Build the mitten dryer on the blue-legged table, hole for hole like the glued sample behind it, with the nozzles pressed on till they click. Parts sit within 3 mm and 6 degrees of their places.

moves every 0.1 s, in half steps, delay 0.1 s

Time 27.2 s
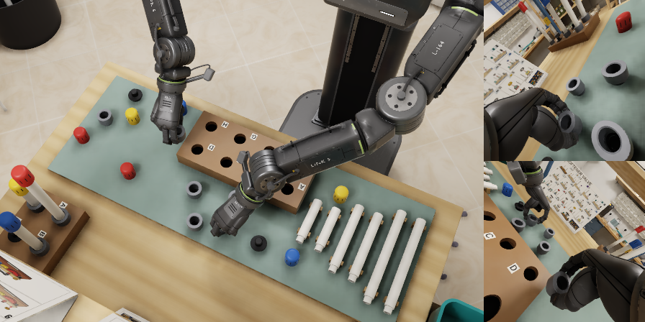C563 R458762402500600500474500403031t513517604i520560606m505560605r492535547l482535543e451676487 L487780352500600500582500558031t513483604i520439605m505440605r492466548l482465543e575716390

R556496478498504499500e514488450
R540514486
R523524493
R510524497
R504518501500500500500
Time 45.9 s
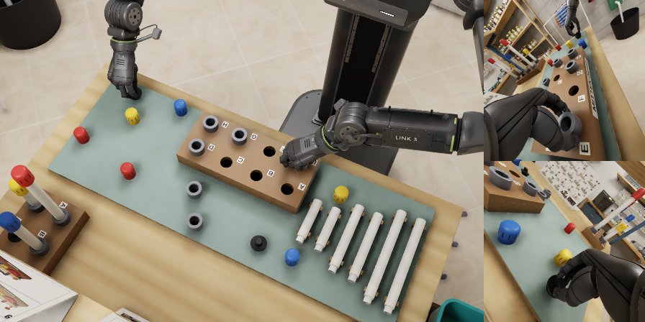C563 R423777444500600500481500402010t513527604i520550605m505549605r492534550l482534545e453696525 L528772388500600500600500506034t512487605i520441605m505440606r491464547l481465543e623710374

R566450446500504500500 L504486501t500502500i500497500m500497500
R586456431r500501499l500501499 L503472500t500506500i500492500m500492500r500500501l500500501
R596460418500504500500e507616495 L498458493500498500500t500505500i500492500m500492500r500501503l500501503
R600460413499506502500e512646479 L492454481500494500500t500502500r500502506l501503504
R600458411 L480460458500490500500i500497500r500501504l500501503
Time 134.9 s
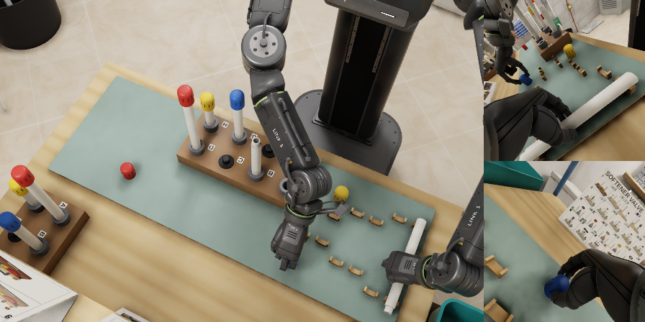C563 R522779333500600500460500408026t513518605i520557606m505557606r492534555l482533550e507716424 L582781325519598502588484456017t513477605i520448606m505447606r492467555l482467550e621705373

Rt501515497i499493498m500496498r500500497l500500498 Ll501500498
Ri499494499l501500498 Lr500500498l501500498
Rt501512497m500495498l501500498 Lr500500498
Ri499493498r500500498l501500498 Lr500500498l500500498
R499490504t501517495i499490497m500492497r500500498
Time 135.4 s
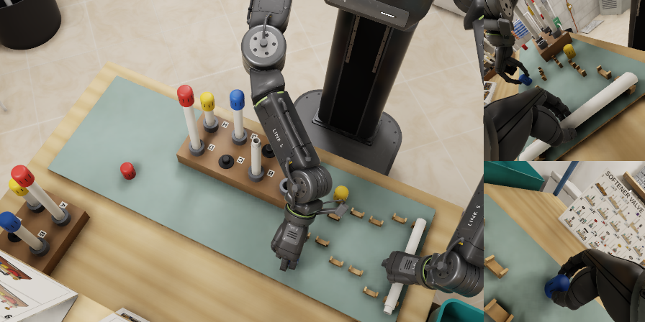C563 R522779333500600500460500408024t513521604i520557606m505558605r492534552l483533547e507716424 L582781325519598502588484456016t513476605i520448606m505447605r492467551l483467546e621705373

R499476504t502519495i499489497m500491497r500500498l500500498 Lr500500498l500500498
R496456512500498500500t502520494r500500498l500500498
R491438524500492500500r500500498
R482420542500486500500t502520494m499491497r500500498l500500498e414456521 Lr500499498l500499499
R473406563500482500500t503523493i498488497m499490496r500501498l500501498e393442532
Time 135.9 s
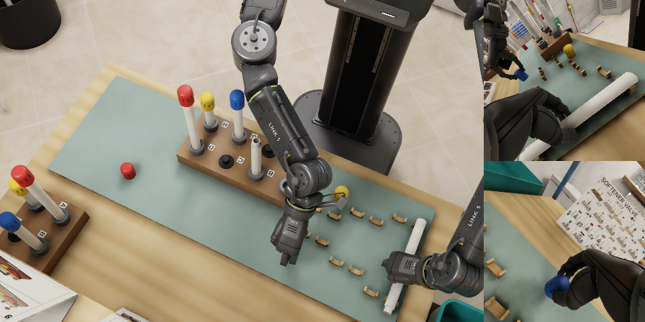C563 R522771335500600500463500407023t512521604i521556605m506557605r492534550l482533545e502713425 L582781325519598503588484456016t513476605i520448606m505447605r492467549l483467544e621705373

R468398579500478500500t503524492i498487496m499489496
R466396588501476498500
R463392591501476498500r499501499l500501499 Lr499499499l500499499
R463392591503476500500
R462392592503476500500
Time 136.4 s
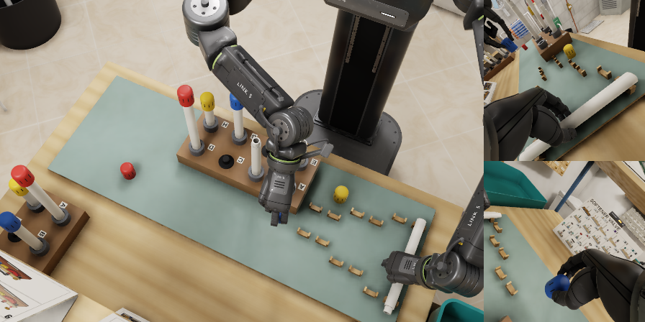C563 R515750351500600499478499402023t512521604i521556605m505557605r492535548l482535543e478701435 L582781325519598503588484456016t513476605i520448606m505447605r492465548l482466543e621705373

R463392591503476500500e427444575
R464396589504476498500
R467400586504476498500
R470408579503478500500
R472420570503482500500
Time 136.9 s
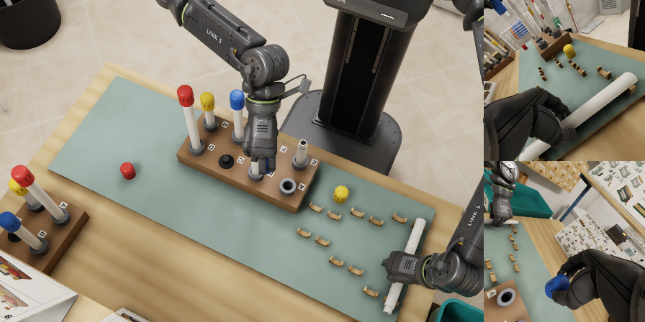C563 R508728369500600499495499400023t512521604i521556605m505557605r491535547l482535543e463690451 L582781325519598503588484456016t513476605i520448606m505447605r491465547l482465543e621706373

R477440561503484500500
R480464551503488500500
R484486539501490498500
R491504524
R497512510
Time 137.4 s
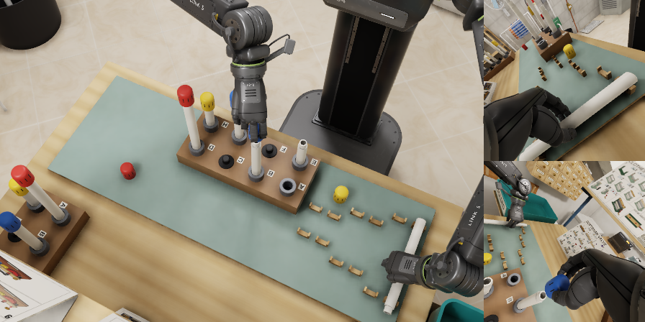C563 R503718380500600500505500400023t512521604i521556605m505557605r491535547l482535543e456686462 L582781325519598503588484456016t513476605i520448606m505447605r491465547l482465543e621706373

hold
hold
R500500503
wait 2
R501506506
R502514507
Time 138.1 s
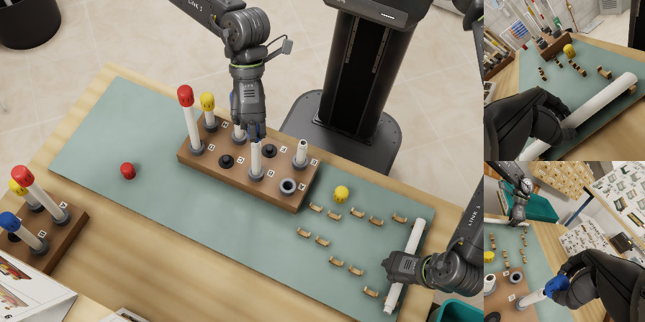C563 R503720380500600500506500400023t512521604i521556605m505557605r491535547l482535543e456687463 L582781325519598502588484456016t513476605i520448606m505447605r491465547l482465543e621706373

R502522507
R502524504
R500522503
R500518503
R500516503
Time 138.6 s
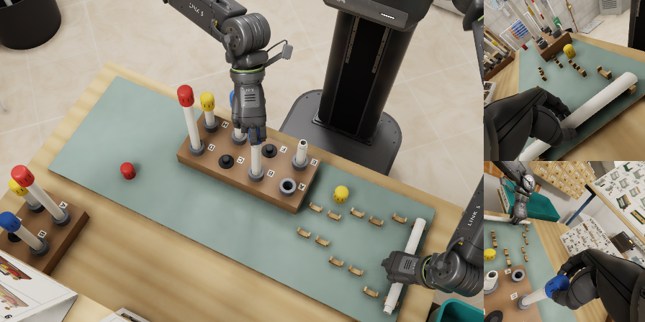C563 R503725381500600500506500400023t512521604i521556605m505557605r491535547l482535543e455689464 L582781325519598502588484456016t513476605i520448606m505448605r491465547l482465543e621706373

R500516503
R500518503
R500520503
R500520503
R499522502
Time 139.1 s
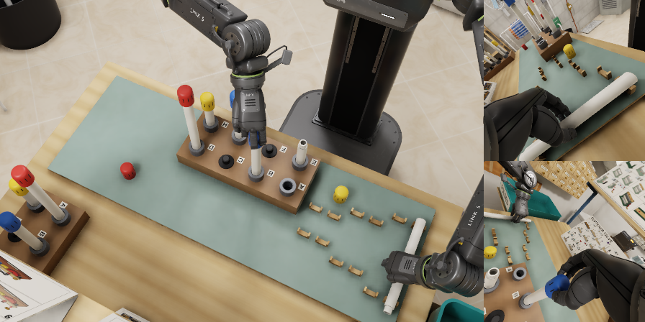C563 R503729381500600500506500400023t512521604i521556605m505557605r491535547l482535543e455691464 L582781325519598502588484456016t513476605i520448606m505447605r491465547l482465543e621706373

R500522503
R500526503
R499526502
hold
Lt503483495i499509497r500499500
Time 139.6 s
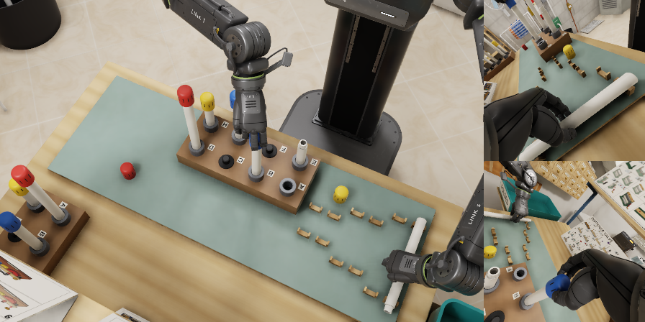C563 R503730381500600499506499400022t512521604i521556605m505557604r491535547l482535543e455693464 L582781326519598502588484456016t513476605i520448606m505447605r491465547l482465543e621706373

hold
hold
R498514503t501513497i499494499m500495499 L499484502
R498506503t500500501i500499500m500499500 L499466502498502503500t502484495
R498502503t500499500i500501500m500501500 L496442505490504510500
R500498503t500499500i500502500m500502500 L493426512479508519500t502485496
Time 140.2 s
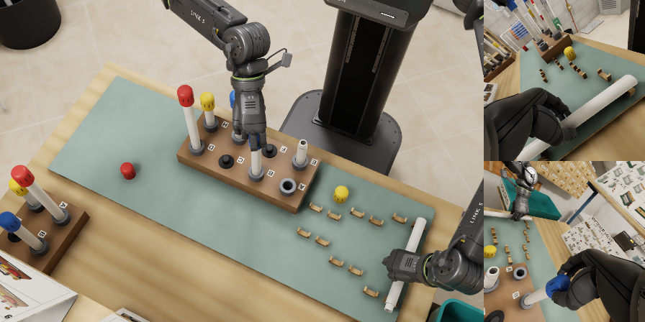C563 R503730381500600500506500400025t512519605i521556605m504557605r491535547l482535543e455693464 L582778325518598501588485455016t513476605i520448606m505447605r492464547l482465543e622704373

R502492504t500499499i500503500m500502500 L484412523472510526500
R503490505t500498500i500503500m500503500 L474408536468512531500m499505498
R502480504t501493500i499509500m500508500r500499503l500499503 L462412544467512532500i499508498
R498468503i499508500 L453422549467514532500
R490450503t501496500m501505501r501498504l500498505 L446430552467514532500
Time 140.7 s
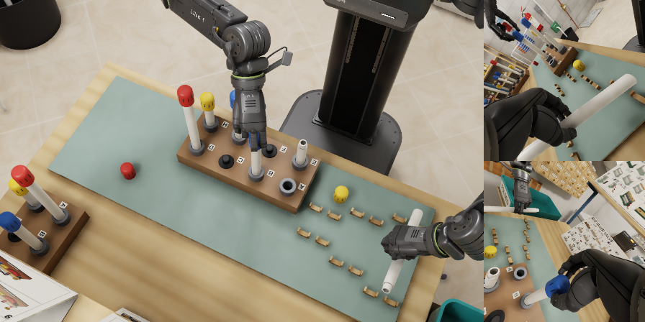C563 R503728381500600500506500400036t512515605i521563605m504563605r491534549l482534544e455692464 L576761330498598479587491451016t513476605i520447606m505447605r492464547l482465543e641691376

R479436504r500500505l500500503e502468504 L441438555467514532500
R454428507r500500504e495468519 L438444558467514532500
R424428509l501500501e489474532 L436448561465514534500
R396440512r500500502l500500501e484484546 L433452562465514534500t501486496i499509497
R379454514e484494546 L430458562467514532500
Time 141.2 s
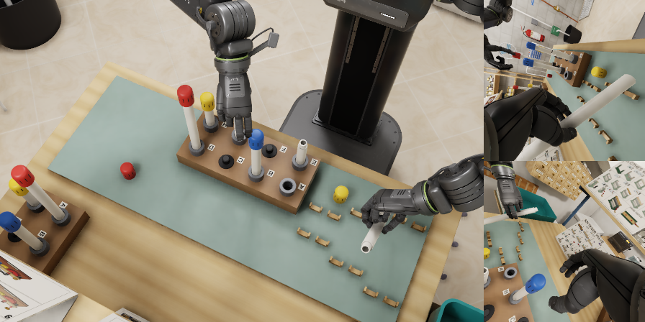C563 R494715382500600500506500400042t513512604i520567605m505567606r491534554l482534548e454687467 L563748341473586457583498444016t514476605i520447606m505447605r492464547l482465543e652687381

R374466514l500500501 L429462563467514532500
R369472513499502502500 L429464563467514532500
R369478513 L429466563465514534500
R369482513 L429466563465514534500
R368490515 L428466565467516532500e446446488
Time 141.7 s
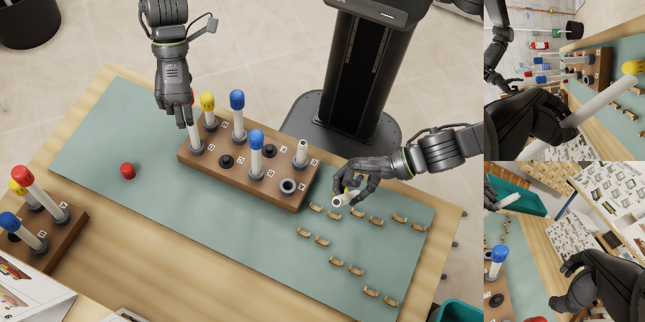C563 R467708384501600500506500400042t513512604i520567605m505567606r492534555l482534549e451687477 L546740353450563441577501436016t513476605i521448606m505447605r492464547l482465543e653684382

R368500515 L428464565467516532500e434452486
R369516513 L430466562467514532500e438474484
R375532513 L431468560467512532500e444506481
R389558511 L435474558468512531500e453528478
R406580509 L439484554470512528500e457550476
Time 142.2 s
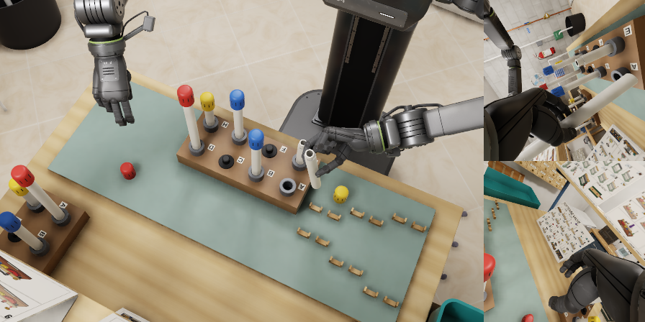C563 R438711386501600500506500400042t513512604i520567605m505567606r492534555l482534549e450689479 L530732366432534435569502428016t513476605i521448606m505447605r492464547l482465543e640675379

R427602508502502501500 L454502542474510523500e466566478
R448616507 L468520531481508518500e481574482
R469626503 L485528516488504511500e492564488
R485630503 L495526509e498544493
R496624502 Le495520496
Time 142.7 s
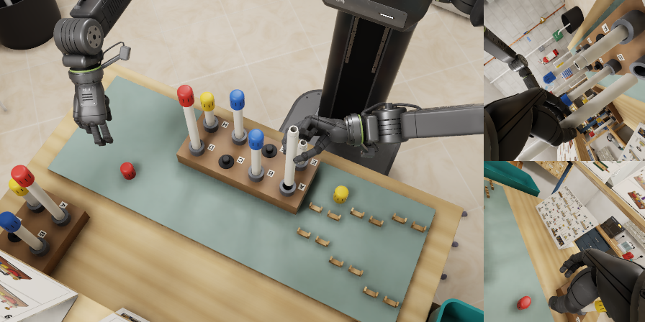C563 R425734387501600501505501400042t513512604i520567605m505567606r492534555l482534549e450697479 L521733373425514435565499424016t513476605i521448606m505447605r492464547l482465543e634687375

R500618503499502502500 L503506502
R503604502
R503594502
R503576502
R504560501
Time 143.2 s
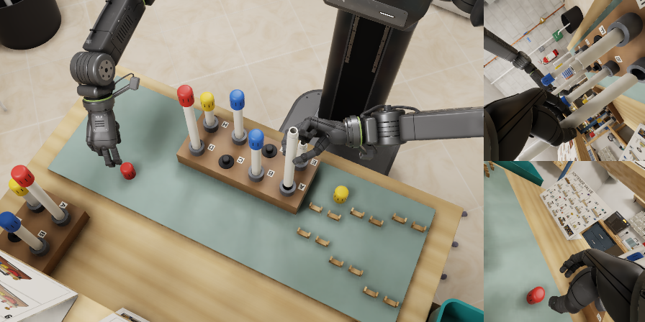C563 R424758388500600500504500400042t513512604i520567605m505567606r492534555l482534549e450707479 L521735373425513436565499424016t513476605i521448606m505447605r492464547l482465543e633689374

R504544501
R504530501
R503516502
hold
hold
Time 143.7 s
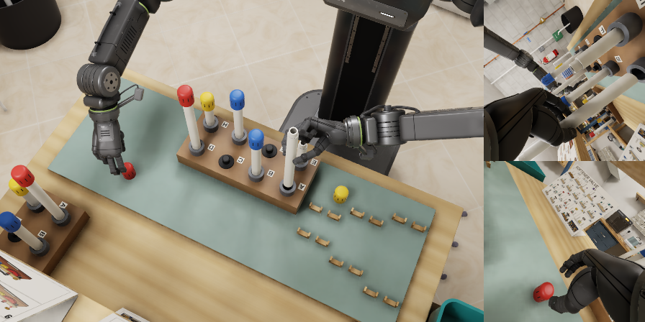C563 R424766388500600500504500400042t513512604i520567605m505567606r492534555l482534549e451711478 L521734373425513436565499424016t513476605i521448606m505447605r492464547l482465543e633689374

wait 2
Lt500486496i498509497
R503496500 L503500500
R504496501
L504500501
L504498501
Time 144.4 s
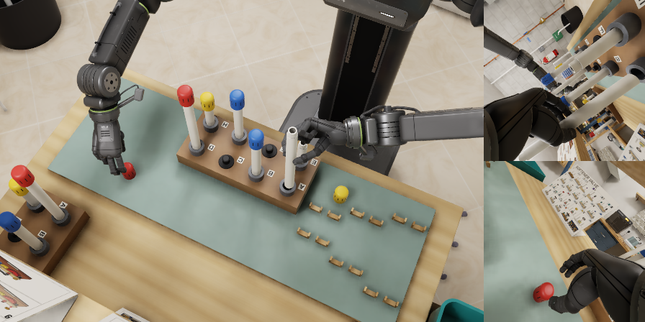C563 R424766388500600500504500400042t513512604i520567605m505567606r492534555l482534549e451711478 L521735373425513436565499424016t512476605i520448606m505447605r492464547l482465543e634690374

hold
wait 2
L502500501500500503500
L502502501502500504500
L503502502503500505500
L503502502
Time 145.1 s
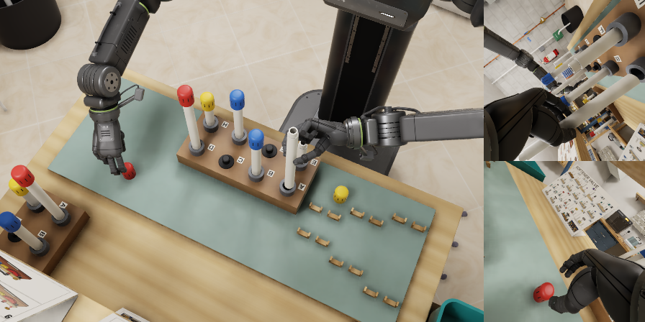C563 R424766388500600500504500400042t513512604i520567605m505567606r492534555l482534549e451711478 L521735372425513436565500424016t512476605i520448606m505447605r492464547l482465543e634690374

L503502502502500504500
L502506501
L502508501
L503508502
L503506502
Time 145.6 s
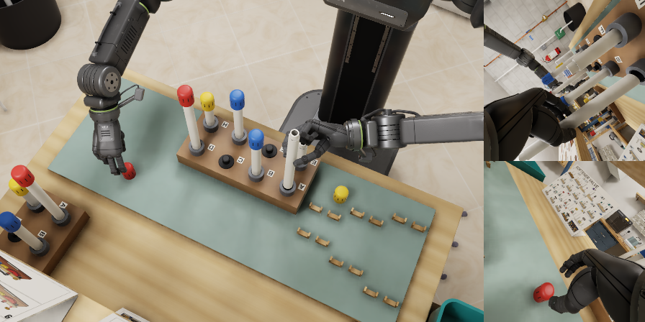C563 R424766388500600500504500400042t513512604i520567605m505567606r492534555l482534549e451711478 L521736372424512436565503424016t512476605i520448606m505447605r492464547l482465543e634693374

L503506502t502485496i498509497m501505499
L502506501
L500506503
L502506501
L503506502
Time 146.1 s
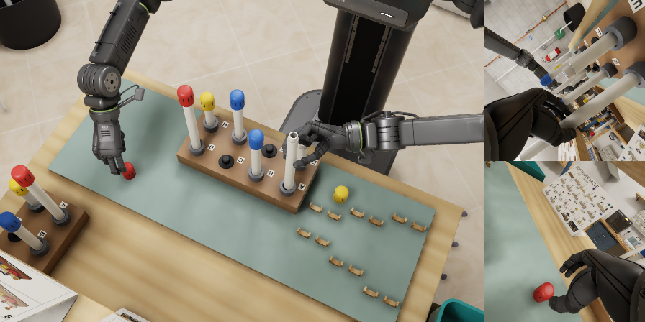C563 R424766388500600500504500400042t513512604i520567605m505567606r492534555l482534549e451711478 L521738372424512436565503424016t512476605i520448606m506447606r492464547l482465543e634694374

hold
hold
hold
L502508501t503484495m499506497
L502518501i498510497
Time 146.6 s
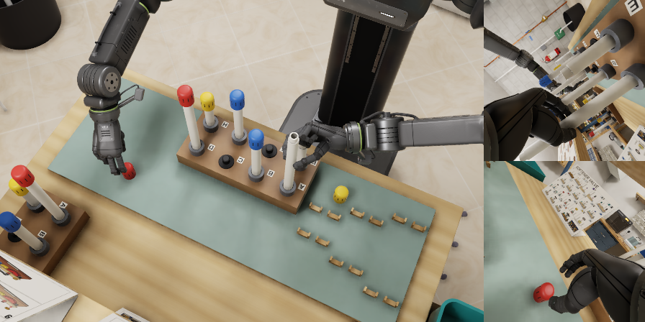C563 R424766388500600500504500400042t513512604i520567605m505567606r492534555l482534549e451711478 L522739373424512436565503424016t513476605i520448606m506447606r492464547l482465543e634695374

L502528501
R503498500 L503528502t502487496i499508497m500504498e488518498
Re501496496 L503524502t500496499i500503499m500502499e490510500
L502516501t500501500i500499500m500499500e491506498
L502508501t500501500e496504499
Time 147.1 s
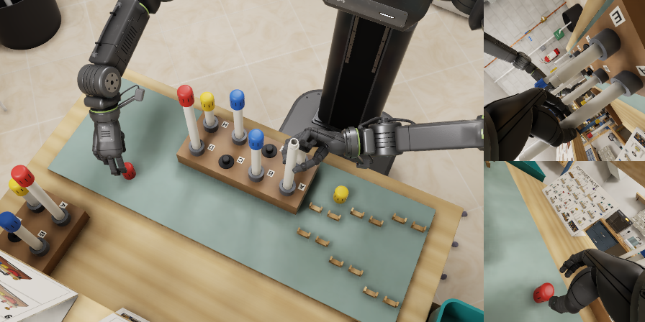C563 R424766387500600500504500400042t513512604i520567605m505567606r492534555l482534549e451711478 L522744372424512436565503424017t513477605i520448606m506447605r492464547l482465543e633698374

L505502504t500501500i500498500m500498500
L514498511t500502500i500497500m500497500
L523496519t500505500i500492500m500494500r500500501l500500501e522506505
L531494525506496499500t500507500i500491500m500492500r500501504l501502502e532512508
L534492527511492499500t500505500r500501503l500501504e532506508
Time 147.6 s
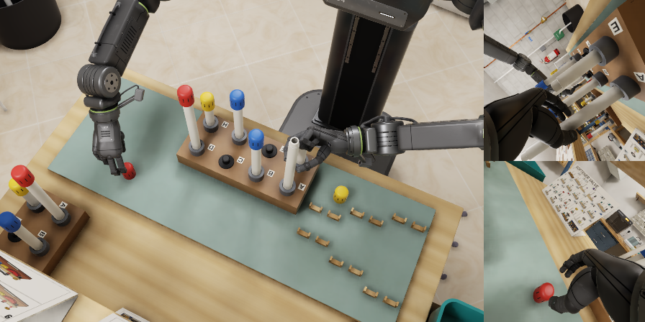C563 R424766387500600500504500400042t513512604i520567605m505567606r492534555l482534549e451710477 L524745374424512436565503424027t513481605i520442606m505442605r492464548l482465543e634699374

L535492523521484496500t500502500i500497499r500501505l500501503e528498507
L534492515529478495500m500499500r500501504e522486505
L536494506535474495500t500503500i500496500m500496500r500501504l500500501e517480504
L536494500538472494500i500496500l500500501e517480504
Re501500496 L535494497538470494500r500500502l500500501e515480504
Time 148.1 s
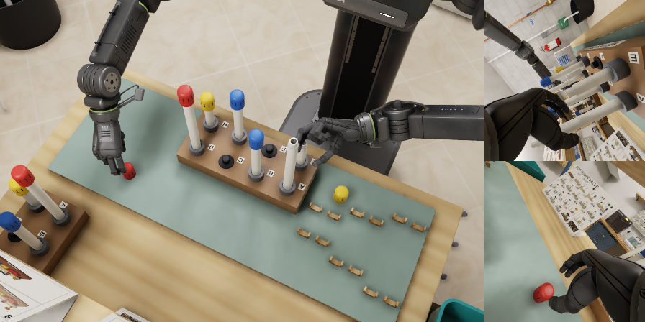C563 R424766387500600500504500400042t513512604i520567605m505567606r492534555l482534549e451710477 L532744377436529429577516438039t512486605i520434606m506435605r492466554l482467547e641697376

L535496495538470494500l500500501
L533496493538472494500l500500501e522490507
L533496491538472494500l501500501e521494509
L533496491538472494500l501500501
L533496491538470494500l500500501
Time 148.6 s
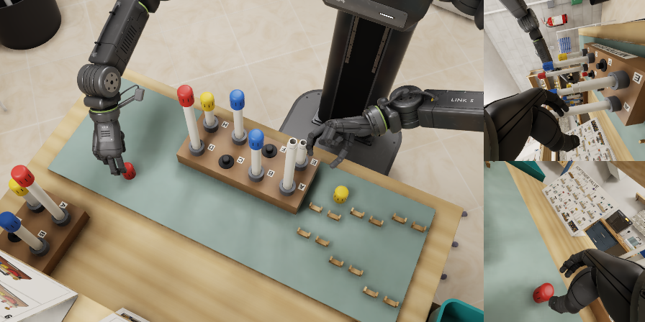C563 R424766387500600500504500400042t513512604i520567605m505567606r492534555l482534549e451710477 L539744376452550428587526459042t512487605i520433605m506433605r492466556l482467548e645694377

L533500488538470494500l500500501
L532502489538470494500
L530508488538472494500
L529512490538472494500
L526518490538472494500
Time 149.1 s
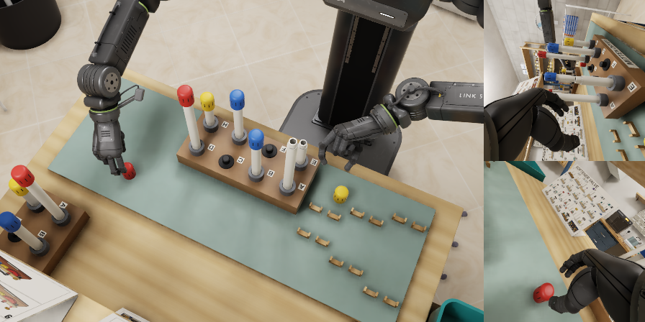C563 R424766387500600500504500400042t513512604i520567605m505567606r492534555l482534549e451710477 L546745373469571437595530487042t512487605i520433605m506433605r492466556l482467549e648691379

L523522490538470494500e493488499
L517524491538470494500e488484496
L515526491538470494500
L513528493538472494500
L511530493538472494500
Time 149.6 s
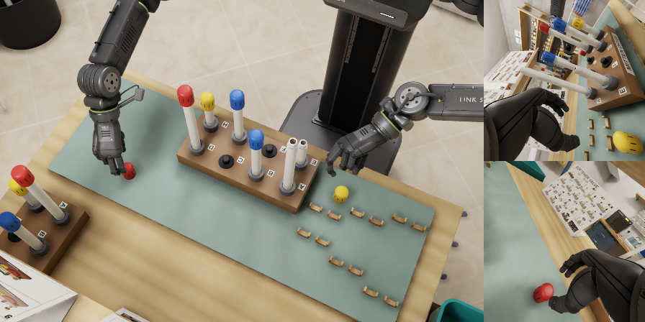C563 R424766387500600500504500400042t513512604i520567605m505567606r492534555l482534549e451710477 L551752371485589457595525519042t512487605i520433605m506433605r492466556l482467549e647688379

L509532495538472494500
L507532495538470494500
L504532495538470494500
L504534495538472494500
L502534497538472494500
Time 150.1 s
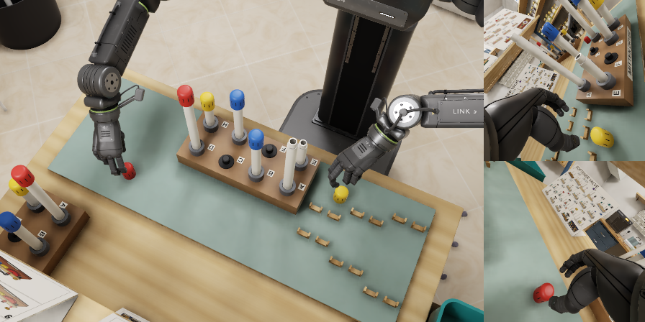C563 R424766387500600500504500400042t513512604i520567605m505567606r492534555l482534549e451710477 L552759371495598480590513542042t512487605i520433605m506433605r492466556l482467549e644688377

L502532497535472495500e471498492
L502528497527478496500
L501524498515488497500
L503516500
hold
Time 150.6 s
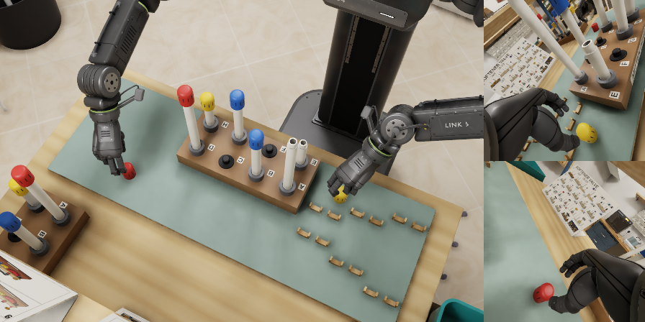C563 R424766387500600500504500400042t513512604i520567605m505567606r492534555l482534549e451710477 L552766370500600500582500557042t512487605i520433605m506433605r492466556l482467549e640689376

L503502502
hold
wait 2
R503516502 L502518501
R503536502 L502538501
R502552501 L502554501
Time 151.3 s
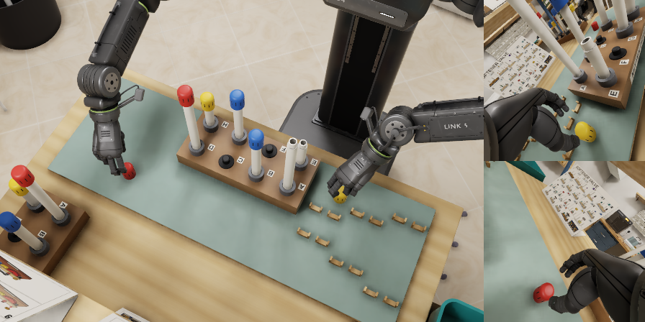C563 R424767387500600500504500400042t513512604i520567605m505567606r492534555l482534549e451710477 L552767370500600500582500557042t512487605i520433605m506433605r492466556l482467549e639690376

R502556501t500503500i500497500m500497500l501499501 L502558501t500497500i500503500m500503500
R502548501t500505500i500495500m500494500 L502548501t500495500i500505500m500505500
R503534502i500495500 L502534501t500494500i500505500m500505500
R503518502t500505500i500495500m500494500 L503518502t500495500i500505500m500505500
Rt500504500i500495500m500494500 Lt500495500i500505500m500505500
